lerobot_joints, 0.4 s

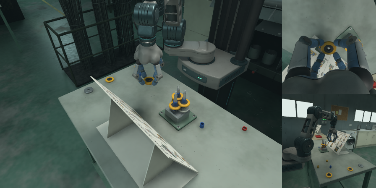R joints 51 -83 18 85 1 77 -59, 508 80 1034, 1 0 -100, 0 100 0, 48, tips 0 -34 157, 33 0 157, 0 33 157, -34 0 157. Torso joints 574. Base. Camera 894 598 1503, -41 -64 -65, -80 59 -6
{"j1.pos": 50.9, "j2.pos": -82.5, "j3.pos": 17.6, "j4.pos": 85.4, "j5.pos": 0.6, "j6.pos": 76.7, "j7.pos": -59.2, "grip.pos": 30, "thumb_x.pos": 0.0, "thumb_y.pos": -33.9, "thumb_z.pos": 157.1, "index_x.pos": 32.8, "index_y.pos": 0.0, "index_z.pos": 157.1, "middle_x.pos": 0.0, "middle_y.pos": 32.8, "middle_z.pos": 157.4, "ring_x.pos": -34.2, "ring_y.pos": 0.0, "ring_z.pos": 157.0, "t1.pos": 573.9, "forward.pos": 0.0, "left.pos": 0.0, "turn_left.pos": 0.0}

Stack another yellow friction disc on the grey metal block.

{"j1.pos": 44.9, "j2.pos": -84.9, "j3.pos": 16.3, "j4.pos": 84.4, "j5.pos": -0.1, "j6.pos": 79.1, "j7.pos": -50.1, "grip.pos": 20, "thumb_x.pos": 0.0, "thumb_y.pos": -31.4, "thumb_z.pos": 156.5, "index_x.pos": 29.1, "index_y.pos": 0.0, "index_z.pos": 155.8, "middle_x.pos": 0.0, "middle_y.pos": 27.8, "middle_z.pos": 155.9, "ring_x.pos": -29.9, "ring_y.pos": 0.0, "ring_z.pos": 155.6, "t1.pos": 573.9, "forward.pos": 0.1, "left.pos": 0.0, "turn_left.pos": 0.0}
